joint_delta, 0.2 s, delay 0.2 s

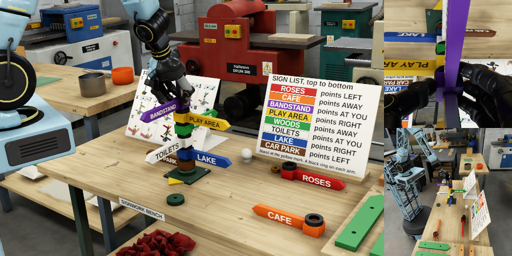R joints -4 20 5 136 73 8 -172, 591 127 286, 34 22 -91, -35 93 9, 37, tips 0 -28 175, 30 18 177, 0 33 178, -30 27 177. Torso joints 585. Base. Camera -79 -1100 711, 47 81 -36, 85 -53 -7

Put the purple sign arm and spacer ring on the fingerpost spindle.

R589513598500464471523485t500524490i500488495m500479493r500492498 B500500500
